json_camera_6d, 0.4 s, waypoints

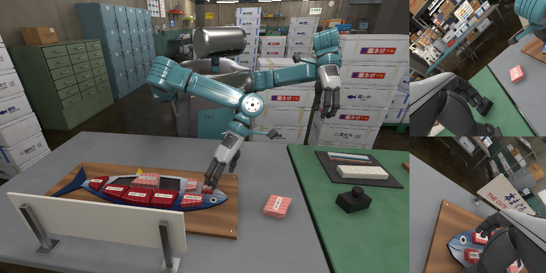R 53 120 625, -10 82 56, -67 36 -65, 77, tips 15 0 125, 21 93 126, 4 93 126. L 371 -83 665, 2 88 47, 5 -47 88, 45, tips 15 -16 124, 21 -77 126, 4 -77 126. Base. Camera 492, -2 -88 -48
{"right": {"position": [0.053, 0.120, 0.625], "rotation": [0.738, 0.439, -0.512, -0.667, 0.361, -0.652], "gripper": 0.077, "thumb": [0.015, 0.000, 0.125], "index": [0.021, 0.093, 0.126], "middle": [0.004, 0.093, 0.126]}, "left": {"position": [0.371, -0.083, 0.665], "rotation": [-0.999, -0.006, 0.051, 0.048, -0.471, 0.881], "gripper": 0.045, "thumb": [0.015, -0.016, 0.124], "index": [0.021, -0.077, 0.126], "middle": [0.004, -0.077, 0.126]}, "base": [0.000, 0.000, 0.000]}

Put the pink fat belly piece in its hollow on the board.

{"right": {"position": [0.105, 0.127, 0.610], "rotation": [0.979, 0.167, -0.113, -0.180, 0.468, -0.865], "gripper": 0.077, "thumb": [0.015, 0.001, 0.125], "index": [0.021, 0.093, 0.126], "middle": [0.005, 0.093, 0.126]}, "left": {"position": [0.371, -0.083, 0.665], "rotation": [-0.999, -0.006, 0.051, 0.048, -0.471, 0.881], "gripper": 0.045, "thumb": [0.015, -0.016, 0.124], "index": [0.021, -0.077, 0.126], "middle": [0.004, -0.077, 0.126]}, "base": [0.000, 0.000, 0.000]}
